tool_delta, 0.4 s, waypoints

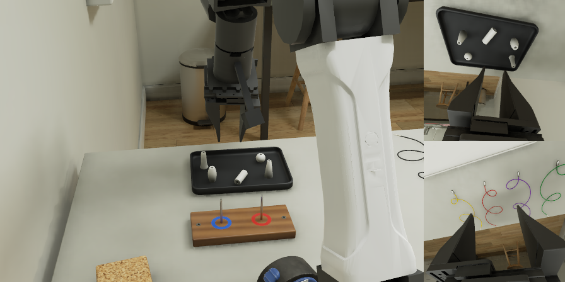R 695 310 658, -1 100 7, -100 -1 -4, 75. L 19 365 658, -6 96 27, -100 -5 -4, 32. Camera 438, -1 50 87, 100 3 0

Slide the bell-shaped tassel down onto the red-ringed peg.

L497508499500499499500
